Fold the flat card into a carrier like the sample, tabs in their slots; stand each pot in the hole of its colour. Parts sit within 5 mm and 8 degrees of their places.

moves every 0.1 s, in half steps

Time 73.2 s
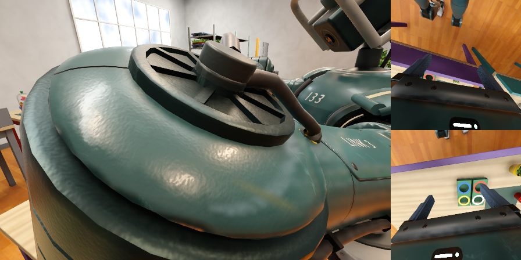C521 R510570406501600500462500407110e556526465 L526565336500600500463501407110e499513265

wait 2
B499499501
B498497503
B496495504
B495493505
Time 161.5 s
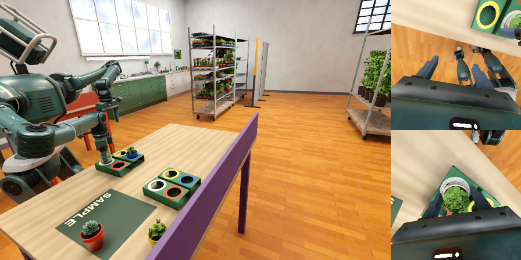C521 R387616451498600501461499592072e381555375 L378585502500600500456500410080e366512574

R500500500
R500496500
R500472500
R500442497
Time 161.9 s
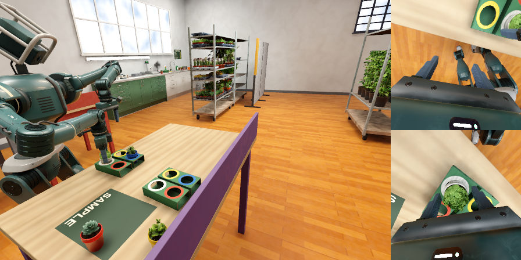C521 R387612451499600501461499592072e381554375 L378585502500600500456500410080e366513574

R500418497
R501410490500502500500
R513430456500510500500
R527456417500518500504
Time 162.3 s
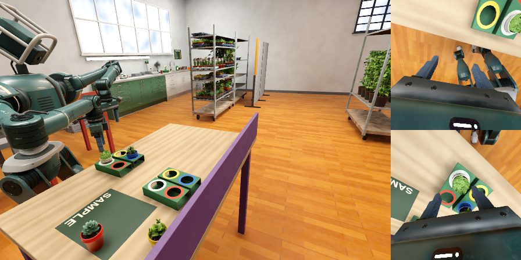C521 R389596444499600501466498594072e381545371 L378585502500600500456500410080e366513574

R537476395500522500500
R535488394500522500500
R537494395500524500500
R537496393500524500500
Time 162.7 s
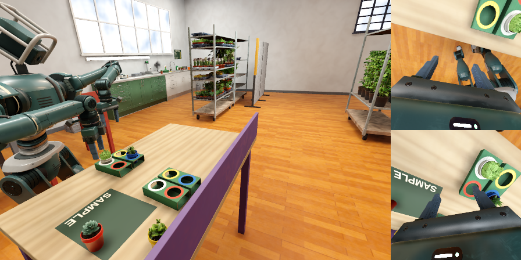C521 R397593421499600502482498598076e367542354 L378585502500600500456500410080e366513574

R538498394500522500500
R538500394500522500504
R538500394499524501500
R538500391499524501500
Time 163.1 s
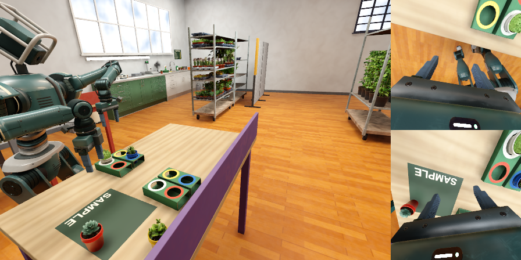C521 R404593401499600502497498600080e354541344 L378585502500600500456500410080e366513574

R538502391499522499500
R537504393499522499500e465488482
R538504394499524499500
R538504394500524500500
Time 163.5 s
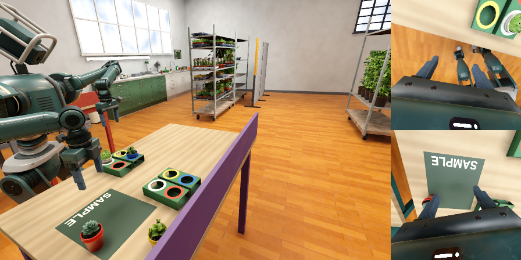C521 R413594375500600502516498599080e346539340 L378585502500600500456500410080e366512574

R537508393500522500500
R538510391499522499500
R537514401499522499500
R534518412499520499500
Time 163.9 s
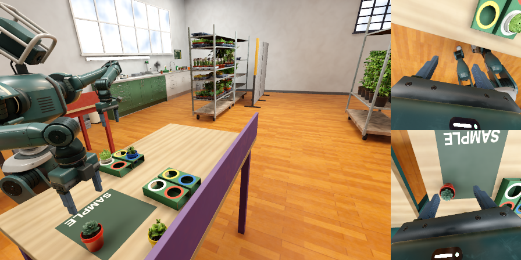C521 R420597353500600502532498595080e346539340 L378585502500600500456500410080e366512574

R523518438499514499500
R513512465500508500500
R507506487500504500500
hold
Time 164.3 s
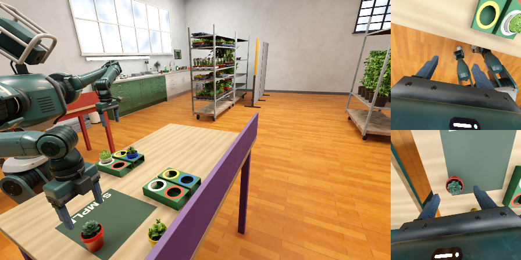C521 R423599346500600503537498593080e348540341 L378585502500600500456500410080e366512574

hold
hold
hold
R499526496
R497552494
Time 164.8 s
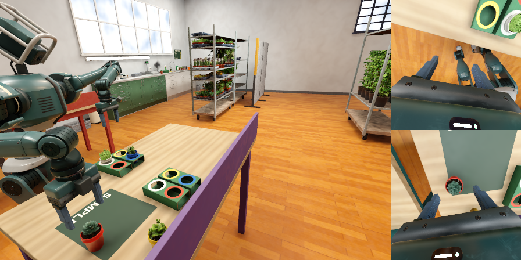C521 R423601346500600502537498593080e348541341 L378585502500600500456500410080e366512574

R500566494
R506566497
R507554499
R504540499
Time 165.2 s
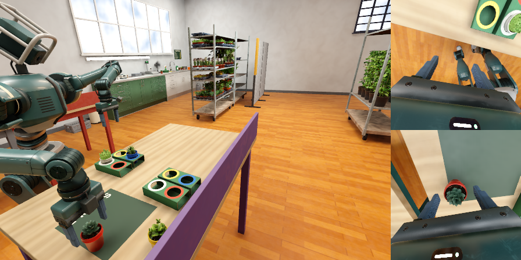C521 R423613345500600502537498593080e349545342 L378585502500600500456500410080e366512574

R501520499
R500506500
hold
R500500500500500500471
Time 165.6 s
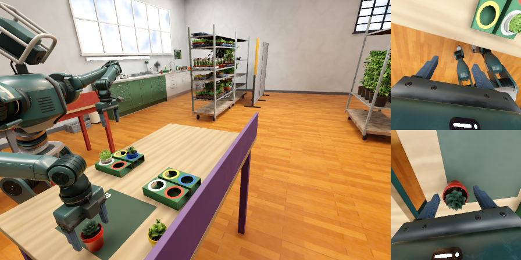C521 R423617345500600502537498593080e350546342 L378585502500600500456500410080e366512574

hold
hold
hold
hold
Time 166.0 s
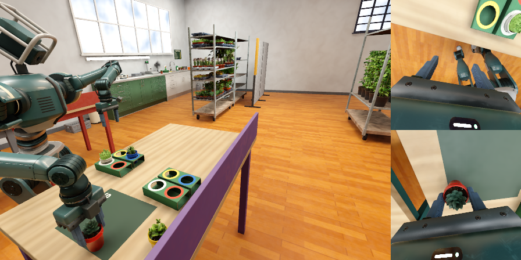C521 R423617345500600502537498593054e350546342 L378585502500600500456500410080e366512574

hold
R500496500
R500480500
R500462500
R500448500
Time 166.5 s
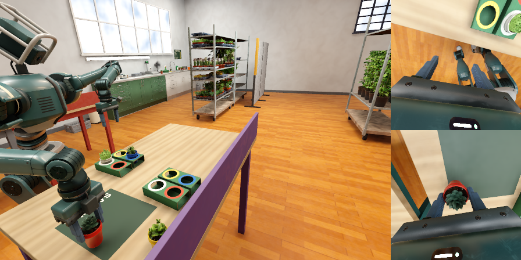C521 R423612345500600502537498593054e349545342 L378585502500600500456500410080e366512574

R499442499
R499448499
R500462500
R500480500e499488499
